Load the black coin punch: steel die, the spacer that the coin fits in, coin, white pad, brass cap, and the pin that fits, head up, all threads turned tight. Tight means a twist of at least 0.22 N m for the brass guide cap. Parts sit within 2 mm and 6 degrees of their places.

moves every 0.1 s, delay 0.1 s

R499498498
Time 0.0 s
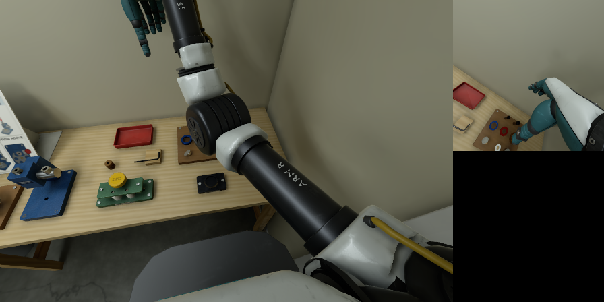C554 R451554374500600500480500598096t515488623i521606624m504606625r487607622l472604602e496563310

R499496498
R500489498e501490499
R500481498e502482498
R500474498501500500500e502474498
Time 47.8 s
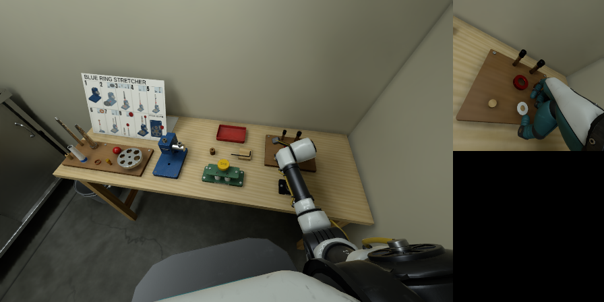C552 R575677374500600500548500588025t517519606i516574607m506544574r490540566l478539560e560627272

R499508500
R499504499
hold
hold
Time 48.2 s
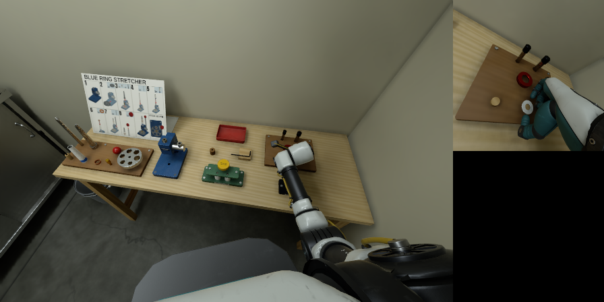C552 R575680375500600500548500588025t517519606i516574607m506544574r490540566l478539560e559627272

hold
Rt500504500i500495500
hold
Ri500495500
Ri500495500
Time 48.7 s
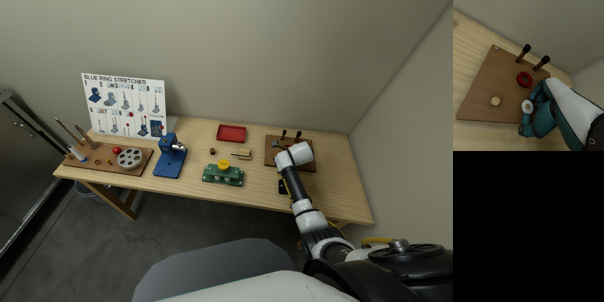C552 R575680375500600500548500588019t517523606i517569607m506544574r490540566l478539560e559627272

Rt501503500i501495500
Ri501495500
Rt501503500i501495500
Rt500499500i500499500
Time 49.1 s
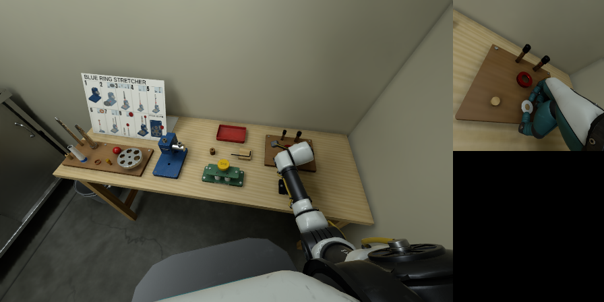C552 R575680375500600501548499588015t518525607i518565608m506544574r490540566l478539560e559627272

Rt499502499i500498499m500500498r500500499l501500499
Rt499504498i500497498m500500497r500500497l501500497
R499497500i501496498m500500497
R499493499t500504499i501495498m500500497r500500497l501500497
R499487494500498500500t500503499m500500497r500500497l500500497
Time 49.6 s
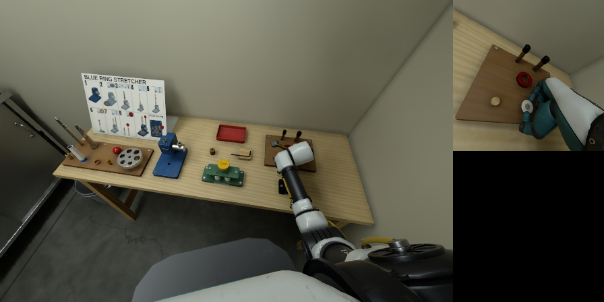C552 R575679375500600501548500588014t517526607i518566608m506544571r490540563l479539557e559627272

R497482486500495500500m500500497
R495480476500491500500m500500497r500500497l500501498
R494482466499487500500
R493486459499485500500m500500497r499501498l500501499
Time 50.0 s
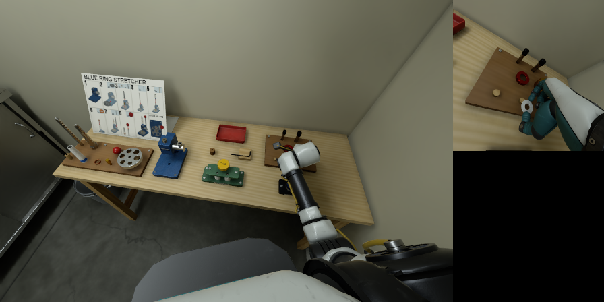C552 R573672365500600500537500593014t517526607i518566608m506544567r491540559l479540554e566628262

R493491458500484500500
R492496459500484500500
R492501461499486500500m500501499r500501499l500501499
R494506470499490500500
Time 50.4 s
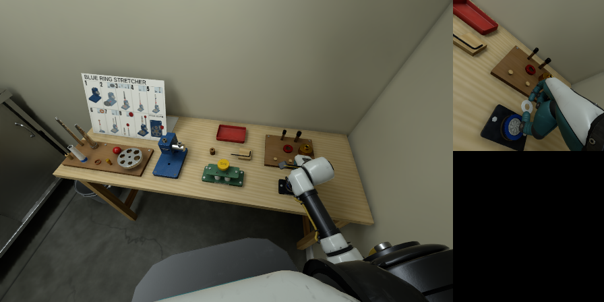C552 R570671348501600500515500599014t517526607i518566608m506544564r490541558l478541553e577626244

R496510482500494500500
R498509492500497500500
hold
R499500500
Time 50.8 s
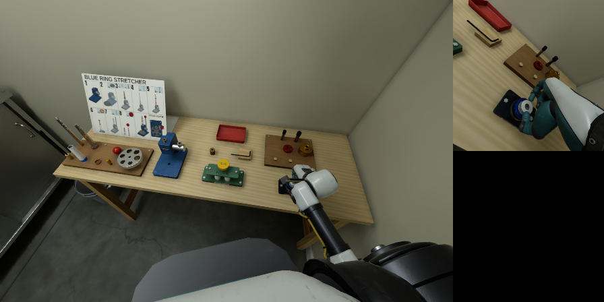C552 R570674343501600500509500600014t517526607i518566608m506545564r490541558l478541552e579625239

hold
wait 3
R498499501
hold
R499499501
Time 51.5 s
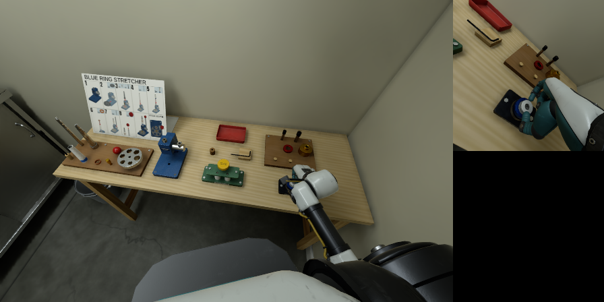C552 R569674343501600500509500600014t517526607i518566608m506545564r490541558l478541552e578625239

hold
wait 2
R499500499
R499502499
R499503500
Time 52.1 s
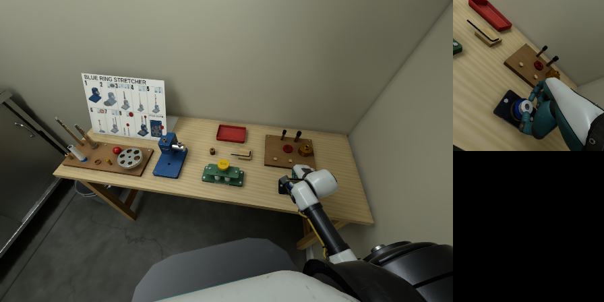C552 R569674343501600500509500600014t517526607i518566608m506545564r490541558l478541552e578625239

R499502500
R499501500
R499501500
hold
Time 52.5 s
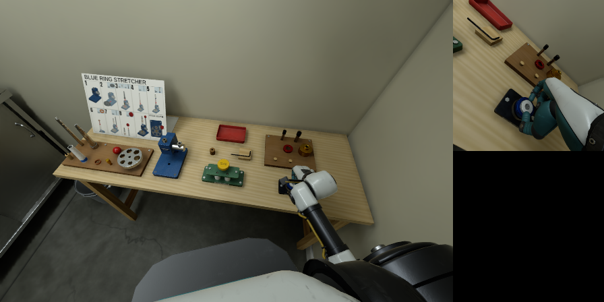C552 R570676343501600500510500600014t517526607i518566608m506545564r490541558l478541552e577625239

hold
R499499500
hold
Ri500496499
Rt500501500i500499500
Rt500499500i500501500
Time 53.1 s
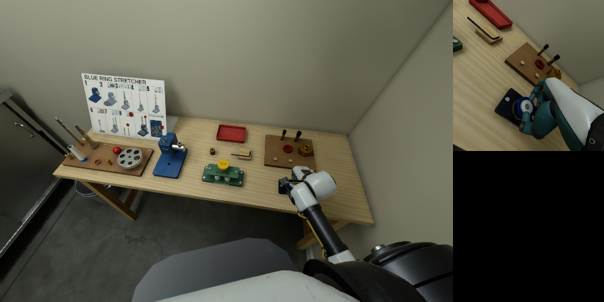C552 R570676343501600500509500600014t517526607i517566608m506545564r490541558l478541552e577625239

Rt500496501i500503500
Rt499494500i499506500
Ri499507500m500499505r500499503l501498502
Rt499497499i499507499m500499507r500498503l501498503
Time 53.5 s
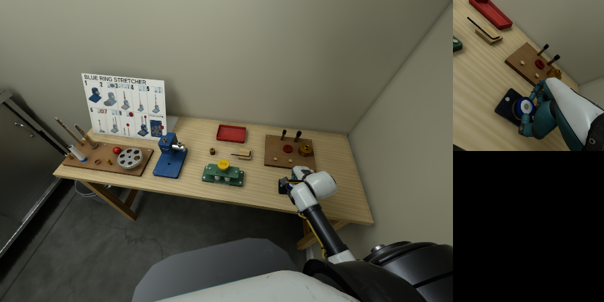C552 R570676343501600500509500600022t516521607i517571608m506544565r490541559l478541553e577625239

Rt500499499m500499507r500499506l500499502
Rm500500505l500500502
Ri500499500m500500503l500500502
R499497501m500500502r500500502
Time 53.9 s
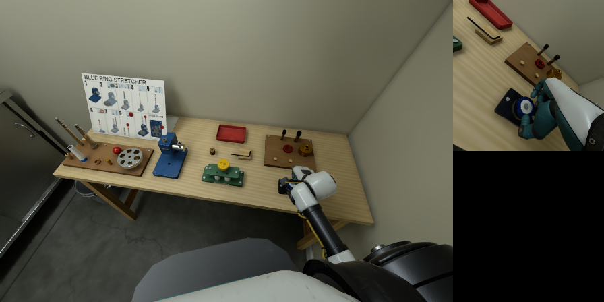C552 R570676343501600500509500600025t516520606i516575607m506544573r490540564l478539556e577625239

R498489501r500500502l500500502
R498482500
R499481500l500500502
R499483500
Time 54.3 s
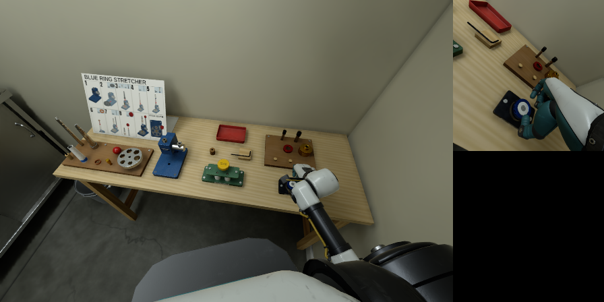C552 R569671343501600500509500600024t516520606i516574607m506543574r490540566l478539558e580624239

R499490500l501500501
R499496500
hold
hold
Rt500500501i500501502m500500501
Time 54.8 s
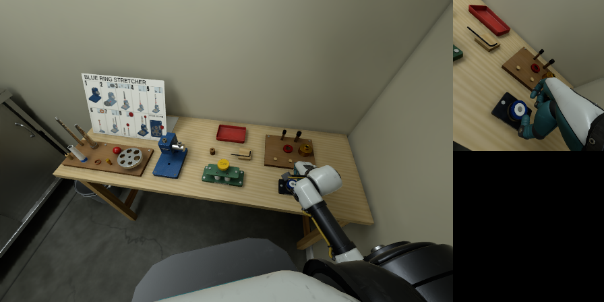C552 R569668343501600500509500600024t516520606i516574607m506543574r490540566l479539559e581623239

Rt501496509i500507511m499501512
Rt501486516i501519517m499514535
Rt499475515i505526513m499537546
Rt499474507i506518505m501557535
Rt499484501i505510500m501541515
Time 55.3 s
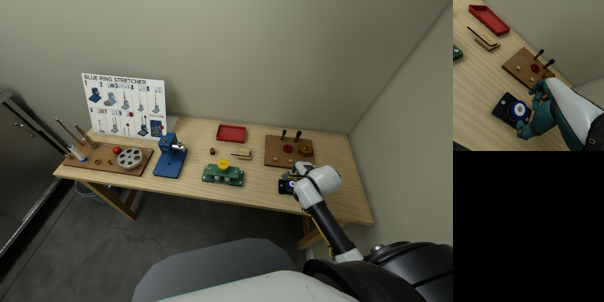C552 R569668343501600500509500600069t516499624i519600625m505568619r490540566l479539559e581623239

Rt499493498i503504499m501526501
Rm501511499
hold
hold
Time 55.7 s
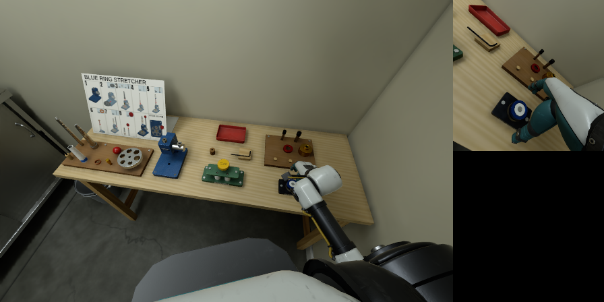C552 R569668343501600500509500600096t515489623i523605624m506605625r490540566l479539559e581623239

Rm500501500
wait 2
R501491504t500512502i500490501m500493500
R504483510500499500500i500485501m500488500
R510482522t500510501i500492501m500488500
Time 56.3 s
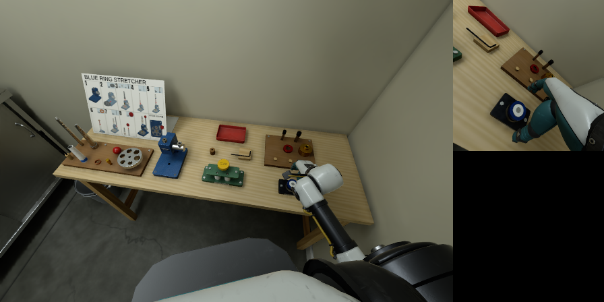C552 R570665345501600500509500600085t515497624i523595625m507599625r490540566l479539559e584622242

R516485532500498500500t500506500i500495500m500495500
R520488539500498500500t500501500i501500500m499500500
R521490542500497500500t500505501i500496500m500498500r500500499
R521493542500497500500t500501500i500499500m500497500r500501500
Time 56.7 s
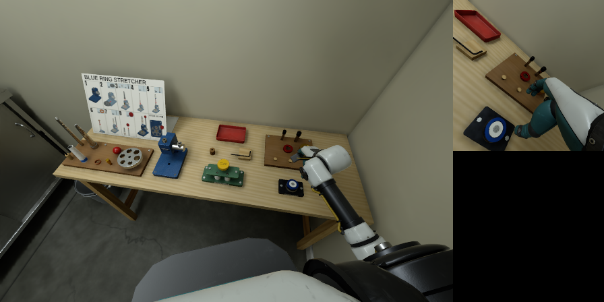C552 R578660360500600500506500600076t515502625i524591626m506594625r490540566l479539559e588619256

R521495542500497500500t500505500i500499500m500498500r500500499
R521498542501497500500t500507500i500498500m500498500r500500497l500500498
R521500542501497500500t500498500i500501500m500499500r500500501l500500501
R520504538i500501500r500500501l500500501
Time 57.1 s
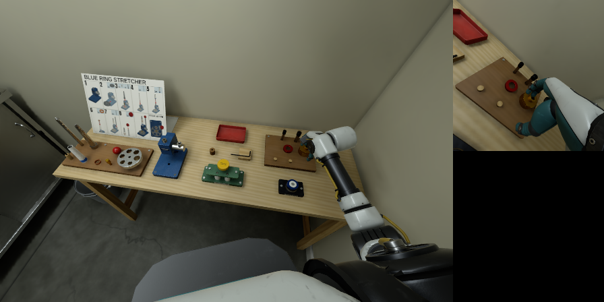C552 R588660378500600499501501600068t515507625i524590626m506591625r490540565l479539558e584616274

R517507533501499500500
R510510522
R505510512501499499500
hold
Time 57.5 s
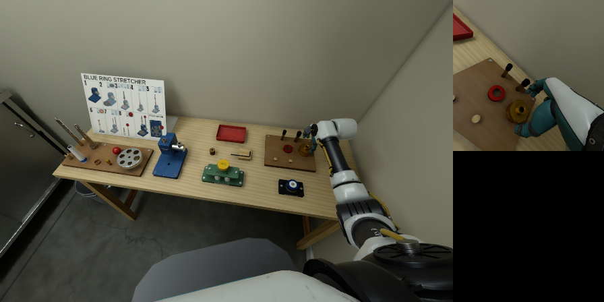C552 R593664389499600500499500600073t515503625i524591626m506591625r490540566l479539560e579613286

R500500499
hold
hold
hold
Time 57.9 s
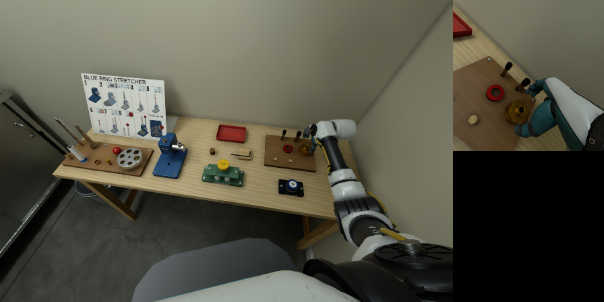C552 R594665389500600500499500600073t515503625i524591626m506591625r490540566l479539560e578613286

hold
hold
R499498498
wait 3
R499505499
